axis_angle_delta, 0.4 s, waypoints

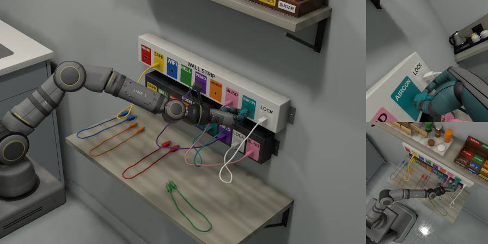R 643 -381 279, 98 -2 -18, -3 -100 -7, 4, tips 12 29 104, 13 52 105, 6 38 52. Base. Camera -462 -1205 1139, 60 58 -55, 71 -70 3

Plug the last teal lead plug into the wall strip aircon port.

position: 0.9 0.3 0.3; rotation: 0.94 -0.31 -0.13 0.9; gripper: 0.0; thumb: 0.5 3.1 -1.6; index: 0.6 -3.1 -1.7; middle: 0.0 -0.1 0.1
base: 0.0 0.0 0.0
